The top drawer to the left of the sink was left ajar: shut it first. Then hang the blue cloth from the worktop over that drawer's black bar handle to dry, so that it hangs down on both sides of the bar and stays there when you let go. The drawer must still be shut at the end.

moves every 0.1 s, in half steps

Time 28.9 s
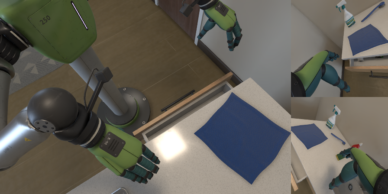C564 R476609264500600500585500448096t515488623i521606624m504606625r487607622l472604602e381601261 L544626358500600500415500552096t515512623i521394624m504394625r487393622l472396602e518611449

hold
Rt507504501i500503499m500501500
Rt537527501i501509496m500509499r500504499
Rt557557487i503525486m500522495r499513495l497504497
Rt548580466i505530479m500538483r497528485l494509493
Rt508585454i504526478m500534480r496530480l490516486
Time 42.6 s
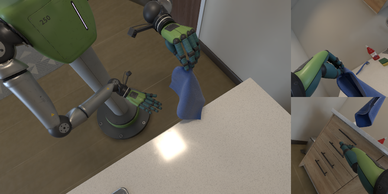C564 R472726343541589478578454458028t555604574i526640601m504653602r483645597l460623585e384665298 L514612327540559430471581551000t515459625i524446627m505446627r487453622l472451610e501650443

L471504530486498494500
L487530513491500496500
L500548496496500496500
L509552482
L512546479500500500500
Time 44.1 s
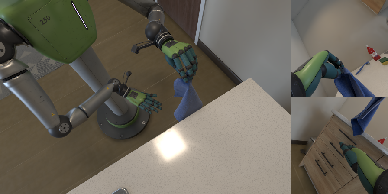C564 R472726343541589478578454458028t555604574i526640601m504653602r483645597l460623585e384665298 L516626324542553427473585546000t515459624i524446627m505446627r487453622l472451610e489662445

hold
hold
hold
hold
hold
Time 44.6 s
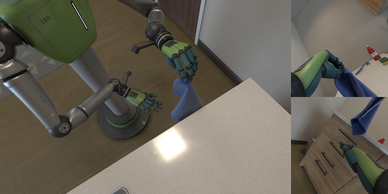C564 R472726343541589478578454458028t555604574i526640601m504653602r483645597l460623585e384665298 L516626324542553427473585546000t515459624i524446627m505446627r487453622l472451610e489662445

hold
hold
hold
hold
hold
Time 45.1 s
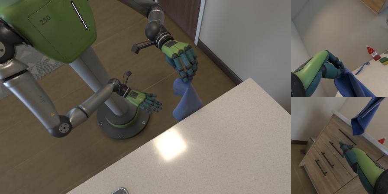C564 R472726343541589478578454458028t555604574i526640601m504653602r483645597l460623585e384665298 L516626324542553427473585546000t515459624i524446627m505446627r487453622l472451610e489662445

hold
hold
hold
hold
hold
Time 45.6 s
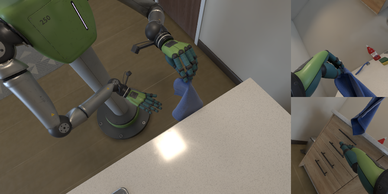C564 R472726343541589478578454458028t555604574i526640601m504653602r483645597l460623585e384665298 L516626324542553427473585546000t515459624i524446627m505446627r487453622l472451610e489662445

hold
hold
hold
hold
hold
hold
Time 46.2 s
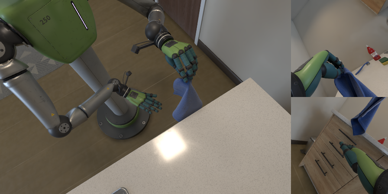C564 R472726343541589478578454458028t555604574i526640601m504653602r483645597l460623585e384665298 L516626324542553427473585546000t515459624i524446627m505446627r487453622l472451610e489662445

hold
hold
hold
hold
hold
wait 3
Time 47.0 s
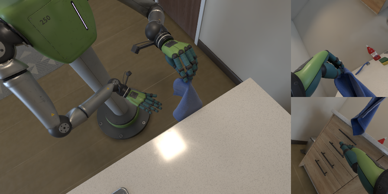C564 R472726343541589478578454458028t555604574i526640601m504653602r483645597l460623585e384665298 L516626324542553427473585546000t515459624i524446627m505446627r487453622l472451610e489662445

hold
hold
hold
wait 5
R515494495498498496500 L500502500500498500500
R535486489496498493500 L503504501500496500500
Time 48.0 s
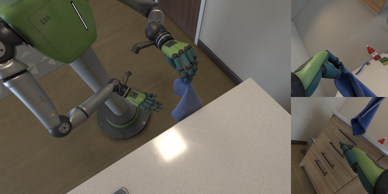C564 R473726342542588478578453459028t555604574i526640601m504653602r483645597l460623585e385665298 L516626324543553427473585546000t515459624i524446627m505446627r487453622l472451610e489662445

R560476481496498488500 L504506503500492500500
R581466475496496487500e541480497 L504506504500488500500
R590462470493494486500e550476497 L506506504500486500500
R593462471492494484500e548476503 L506508504499486498500
R593462471492494484500e546478506 L506510504499486498500
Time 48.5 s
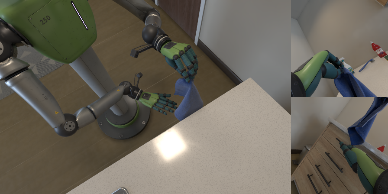C564 R494717335553581475573441465028t555604574i526640601m504653602r483645597l460623585e395660298 L517628325550553432468585543000t515459624i524446627m505446627r487453622l472451610e484666442

R589464469494496483500e545480509 L506508504498486501500
R570478465496496487500e534482505 L506510504500490500500
R552490465496498493500e523486502 L503512501500494500500
R534504465e514492502 L501516497
R522512469e508496503 L501520497
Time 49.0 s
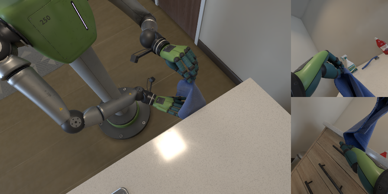C564 R512712326561575473568433470028t555604574i526640601m504653602r483645597l460623585e404656300 L519631325556553436465585540000t514459624i524446627m505445627r487453622l472451610e478670439

R512520476e505500506 L501526497
R508526485 L502532499
R504528494 L499534498
R500526500 L499534498
R493522508 L501528497
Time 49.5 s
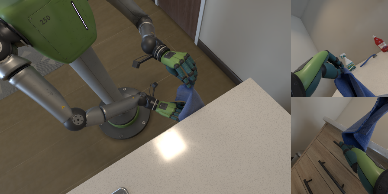C564 R515719322561575473568433470028t555604574i526640601m504653602r483645597l460623585e405657303 L519640325556553436465585540000t514459624i524446627m505445627r487453622l472451610e473673441

R487518513 L502522499
R479520520 L502514499
R471526526500498500500 L501510497
R465534524501498502500 L501510497
R464538518503496505500e487510500 L501512497
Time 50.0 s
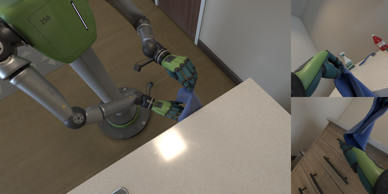C564 R508726328561575474569434470028t555604574i526640601m504653602r483645597l460623585e402661306 L519644324556553436465585540000t514459624i524446627m505445627r487453622l472451610e470675441

R466534508505490515500 L503518496
R470528502508486521500 L504522494
R477518498507488519500 L502520495
R486510498504492513500 L503514496
R493504499504496507500
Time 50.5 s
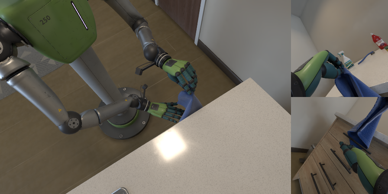C564 R501732329552584483580446474028t555604574i526640601m504653602r483645597l460623585e398659300 L520649323556553436465585540000t514459624i524446627m505445627r487453622l472451610e467676441

hold
hold
hold
R500500500
hold
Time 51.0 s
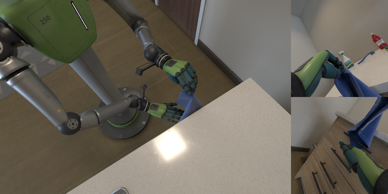C564 R500733329551585484581447474028t555604574i526640601m504653602r483645597l460623585e398659299 L520649323556553436465585540000t514459624i524446627m505445627r487453622l472451610e467676441

hold
hold
hold
hold
hold
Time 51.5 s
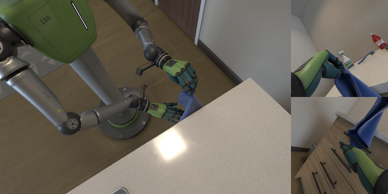C564 R500733329551585484581447474028t555604574i526640601m504653602r483645597l460623585e398659299 L520649323556553436465585540000t514459624i524446627m505445627r487453622l472451610e467676441

hold
hold
hold
hold
hold
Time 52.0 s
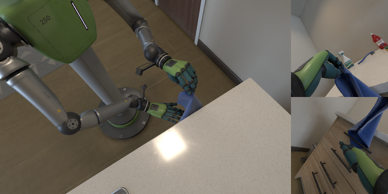C564 R500733329551585484581447474028t555604574i526640601m504653602r483645597l460623585e398659299 L520649323556553436465585540000t514459624i524446627m505445627r487453622l472451610e467676441

hold
hold
hold
hold
hold
hold
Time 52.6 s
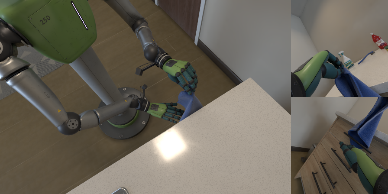C564 R500733329551585484581447474028t555604574i526640601m504653602r483645597l460623585e398659299 L520649323556553436465585540000t514459624i524446627m505445627r487453622l472451610e467676441

hold
hold
hold
R505498497 L500502500
R513494494 L499506498
R523488488 L501510497
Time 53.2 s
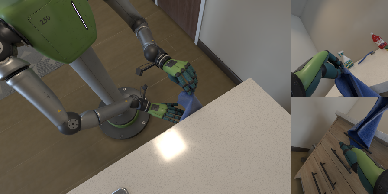C564 R501732329551585484581447474028t555604574i526640601m504653602r483645597l460623585e399659299 L520650323556553436465585540000t514459624i524446627m505445627r487453622l472451610e466676441

R531484482 L501512497
R533486477e523484497 L501512497e498500501
R533488472 L501512497
R530490471498500501500 L503512496
R524492472 L501510497
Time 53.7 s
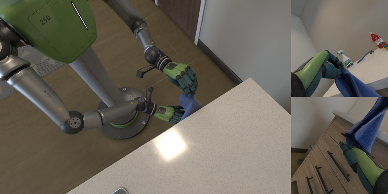C564 R510729322550585484581447474028t555604574i526640601m504653602r483645597l460623585e403655299 L521653322556553436465585540000t514459624i524446627m505445627r487453622l472451610e465677440

R516494479 L499508498
R511496486 L500506500
R505498493
hold
hold
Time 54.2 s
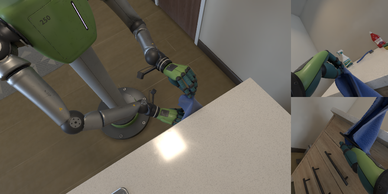C564 R513728319550585483581447474028t555604574i526640601m504653602r483645597l460623585e405654299 L521654322556553436465585540000t514459624i524446627m505445627r487453622l472451610e464677440

hold
hold
hold
R501500497
R502500495
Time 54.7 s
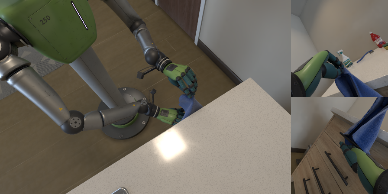C564 R513728319550585483581447474028t555604574i526640601m504653602r483645597l460623585e405654299 L521654322556553436465585540000t514459624i524446627m505445627r487453622l472451610e464677440

R504500491
R504500491
R505500493502500499500
R504500491
R504502491
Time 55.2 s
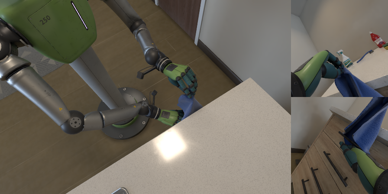C564 R514728317551585484581447474028t555604574i526640601m504653602r484645598l460623585e405654299 L521654322556553436465585540000t514459624i524446627m505445627r487453622l472451610e464677440

R505500488
R499500503r497500500
Rr496500499
Rr496501499
hold
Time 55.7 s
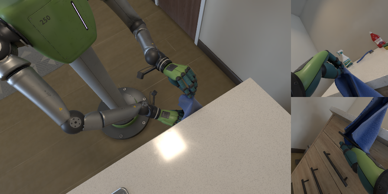C564 R514728317551585484580447474028t555604574i526640601m504653602r483645597l460623585e405654299 L521654322556553436465585540000t514459624i524446627m505445627r487453622l472451610e464677440

Rr497500500
hold
R501502497501500502500 L500504500
R500504496r497501499 L500510500500504500500
R496510496502502508500 L501520502503508501500
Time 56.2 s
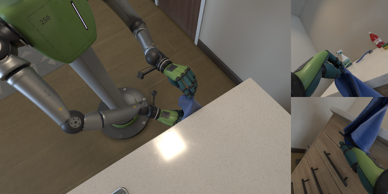C564 R514728317550585484581447474028t555604574i526640601m504653602r483646596l460623585e405654299 L520656322554553435466585541000t514459624i524446627m505445627r487453622l472451610e464677441

R490520494505502515500 L503534501504512503500
R485526492508500521500r497498501 L503544501504514504500
R481530489510500524500r496498502 L503548501506516504500
R479532488509502527500r495498502 L503548501506516504500
R477534489510502529500r495498502 L503548501506516504500
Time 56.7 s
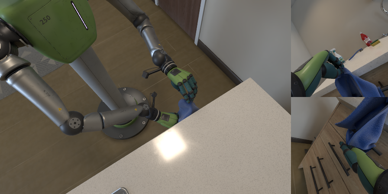C564 R508736316533594489590465472028t555604574i526640601m504653602r484646596l460623585e405652297 L521668322543558431469581550000t515459624i524446627m505446627r487453622l472451610e469674447

R479532488512502528500r494498502e520476490 L502548499505518502500
R479530490511502526500 L502548499505518502500
R483522493508502521500 L503548501506516504500
R484516495505502515500r494499500l500499500 L503548501506516504500
R483506502504502509500 L503544501504516504500
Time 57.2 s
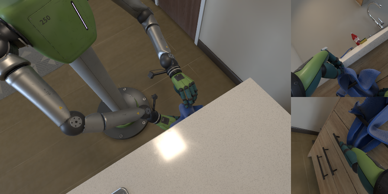C564 R503742315516599494594483471028t555604574i526640601m504653602r481643599l461622585e409648296 L521681322531563429476578558000t515459625i524446627m505446627r487453622l472451610e475670451

R475500513r496500499 L503534501504512503500
R460496522r498501499 L503520501503508501500
R445494532r503502499e470502475 L500512500
R431494532499504498500r504501500e458508474 L499506503
R421496531497506495500r504500500e445518479 L496510504
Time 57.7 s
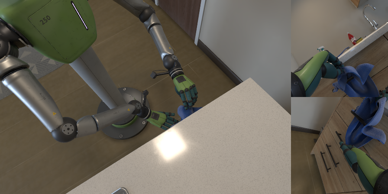C564 R488740322516598494593483468028t555604574i526640601m504653602r481645598l460622585e401649290 L521686322526564428478577560000t515459625i524446627m505446627r487453622l472451610e478668452

R414500530494510487500e436530488 L493520513
R408502526490516480500e428540498 L488536520
R407502524489518479500e428544509 L487548522
R410502525490518476500e434542515 L488554517
R428502521492516479500 L494556510
